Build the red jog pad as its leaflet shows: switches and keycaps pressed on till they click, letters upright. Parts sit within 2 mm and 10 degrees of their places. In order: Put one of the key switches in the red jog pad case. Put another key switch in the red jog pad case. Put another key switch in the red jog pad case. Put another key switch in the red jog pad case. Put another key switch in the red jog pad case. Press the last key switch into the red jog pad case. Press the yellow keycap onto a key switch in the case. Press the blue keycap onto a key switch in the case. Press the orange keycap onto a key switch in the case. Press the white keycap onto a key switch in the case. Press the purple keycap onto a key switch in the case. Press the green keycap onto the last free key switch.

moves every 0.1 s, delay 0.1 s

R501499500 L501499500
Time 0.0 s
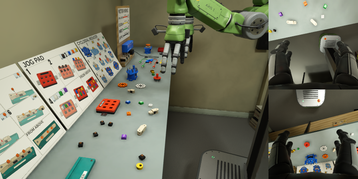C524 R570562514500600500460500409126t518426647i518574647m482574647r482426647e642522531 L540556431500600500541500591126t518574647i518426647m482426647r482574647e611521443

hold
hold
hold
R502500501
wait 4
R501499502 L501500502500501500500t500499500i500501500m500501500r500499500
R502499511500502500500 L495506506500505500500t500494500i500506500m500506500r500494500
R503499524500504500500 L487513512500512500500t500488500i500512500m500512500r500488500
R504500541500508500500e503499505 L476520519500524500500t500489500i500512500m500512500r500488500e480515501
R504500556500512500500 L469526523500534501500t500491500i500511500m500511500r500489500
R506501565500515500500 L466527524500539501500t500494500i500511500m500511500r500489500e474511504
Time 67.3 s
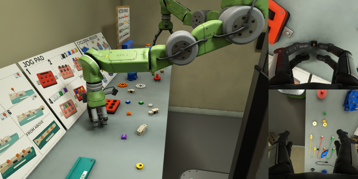C524 R553562583500600500400500507126t518426647i518574647m482574647r482426647e592521521 L465611417500600500542500409019t518517631i518483631m482483630r482517630e540533404

L501499499
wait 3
L502499498t500496500i500503500m500503500r500497500
Lt500494500i500505500m500505500r500495500
Lt500494500
Lt500496500i500505500m500505500r500495500
Lt500497500i500505500m500505500r500495500
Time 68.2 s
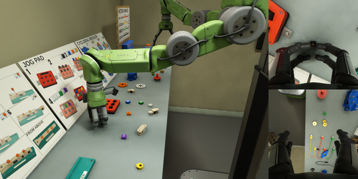C524 R553562583500600500400500507126t518426647i518574647m482574647r482426647e592521521 L465611416500600500542500409009t518512631i518487631m482487630r482513631e541534404

Lt500497500i500505500m500505500r500495500
Lt500497500i500505500m500505500r500495500
Lt500496500i500505500m500505500r500495500
Lt500496500i500504500m500504500r500496500
Lt500498498i500504497m500503498r500496498
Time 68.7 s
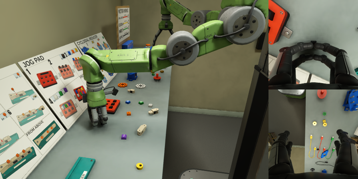C524 R553562584500600500400500507126t518426647i518574647m482574647r482426647e592521521 L465611416500600500542500409000t518508631i518492632m482493631r482507631e540534404

Lt500495495i500509493m500508494r500492494
Lt500493493i500513490m500511491r500489491
Li500513491
L500498499t500491495m500511493r500489493
L501489499
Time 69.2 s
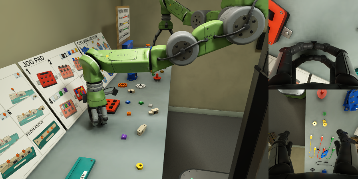C524 R553563584500600500400500507126t518426647i518574647m482574647r482426647e592521521 L465611416500600500542500409000t518509631i518492631m482494629r482506630e540534404

L501478502501502500500
L503467516501509500500
L506462532500518499500
L510468550499528499500
L512480562500533499500
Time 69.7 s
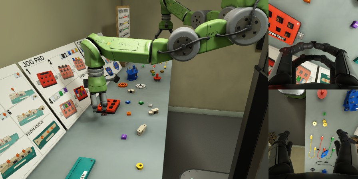C524 R553562583500600500400500507126t518426647i518574647m482574647r482426647e592521521 L466598425500600500526500403000t518509631i518492631m482494630r482506630e542531406

L512490561500531500500
L511495551500524500500
L508498536501515500500
L505499522501508499500
L503499509
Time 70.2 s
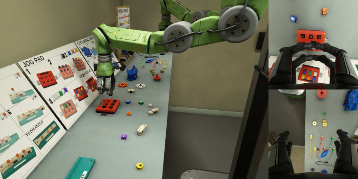C524 R553563584500600500400500507126t518426647i518574647m482574647r482426647e592521521 L471594451500600499483499401000t518509631i518492631m482494630r482506630e541527418

L502499502501501500500
hold
hold
L501499499
hold
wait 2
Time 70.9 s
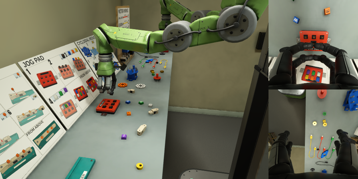C524 R553563584500600500400500507126t518426647i518574647m482574647r482426647e592521521 L472594453500600500481500402000t518509631i518492631m482494630r482506630e541527419

L496501500
L491504500
L488508501
L488512501
L489514501
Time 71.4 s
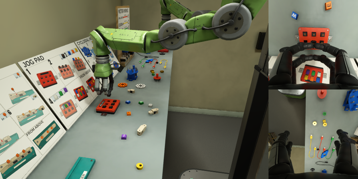C524 R553563584500600500400500507126t518426647i518574647m482574647r482426647e592521521 L468597453501600500482500402000t518509631i518492631m482494630r482506630e538525420

L493515501
L497514500
L500512499
L501509499
L501506499
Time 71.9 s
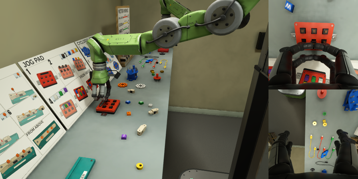C524 R553563584500600500400500507126t518426647i518574647m482574647r482426647e592521521 L465604454501600500482500402000t518509631i518492631m482494630r482506630e533524422

L501503499
hold
Lt501491493i500513492
hold
hold
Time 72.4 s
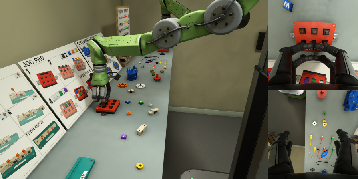C524 R553563584500600500400500507126t518426647i518574647m482574647r482426647e592521521 L465605454500600500481500402000t518509631i518492631m482494630r482506630e533525422

L502500498
L502502498
L501503498
hold
L501501499
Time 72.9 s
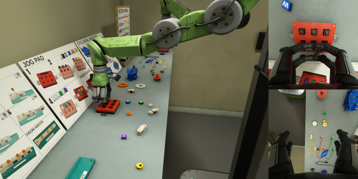C524 R553563584500600500400500507126t518426647i518574647m482574647r482426647e592521521 L465606454500600500481500402000t519508631i518492631m482494630r482506630e533525422

L501501499
hold
hold
hold
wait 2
L502503499
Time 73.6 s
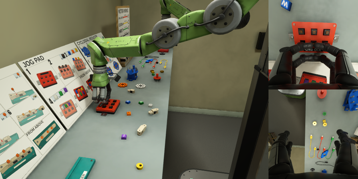C524 R553563584500600500400500507126t518426647i518574647m482574647r482426647e592521521 L465607454500600500481500402000t519508631i518492631m482494630r482506630e533525422

L502506499
L502508499
L502510498
L502511498
L502511498
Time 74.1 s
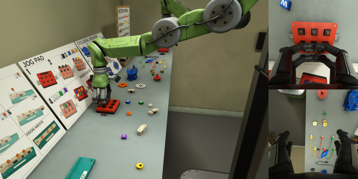C524 R553562583500600500400500507126t518426647i518574647m482574647r482426647e592521521 L465608454500600500481500402001t519509630i518492630m482494630r482506630e532524422

Lt499491496
hold
hold
L502504498
L502498498t500493498i500511496m500509495r500491495
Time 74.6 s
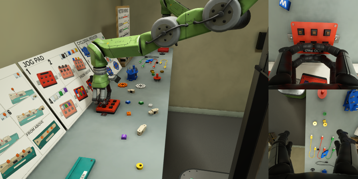C524 R553562583500600500400500507126t518426647i518574647m482574647r482426647e592521521 L465608454500600500481500402001t518509629i518492629m482494630r482506630e531524423

L502498498t500498499i500504499m500503499r500497499
Lt500501499i500500499m500499500r500501500
L502499499t500502499i500499499
Lt500503499i500497499m500498500r500502500
Lt500504500i500496500m500497500r500503500
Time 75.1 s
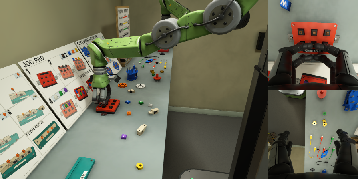C524 R553563584500600500400500507126t518426647i518574647m482574647r482426647e592521521 L465608454501600500482500402002t518509629i518492630m482493630r482507630e533525422

Li500495500m500493500r500507500
L500499499t500502501i500496501
Lt500502501
hold
hold
